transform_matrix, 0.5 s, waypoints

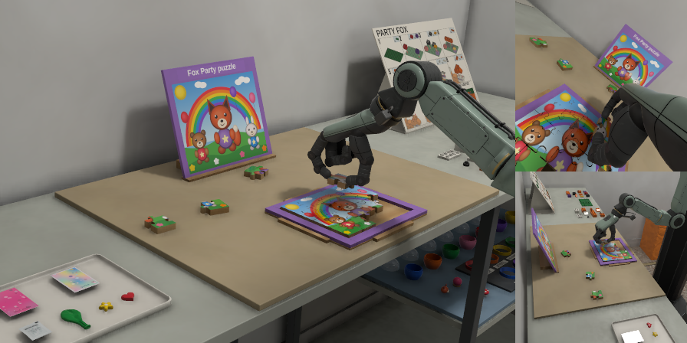R 508 -172 61, 3 3 -100, 95 -30 2, 21, tips 22 28 130, 23 82 131, 8 54 75, -13 52 67. Base. Camera 236 1197 585, 29 -89 -35, -94 -33 6
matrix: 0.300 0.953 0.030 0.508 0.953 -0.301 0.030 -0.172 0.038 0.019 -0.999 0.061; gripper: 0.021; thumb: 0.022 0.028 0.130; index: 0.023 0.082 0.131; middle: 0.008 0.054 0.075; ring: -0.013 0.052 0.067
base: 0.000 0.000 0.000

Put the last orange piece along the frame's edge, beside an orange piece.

matrix: 0.426 0.905 0.019 0.429 0.904 -0.426 0.035 -0.190 0.040 0.002 -0.999 0.043; gripper: 0.006; thumb: 0.023 0.038 0.126; index: 0.025 0.071 0.126; middle: 0.008 0.053 0.076; ring: -0.013 0.051 0.068
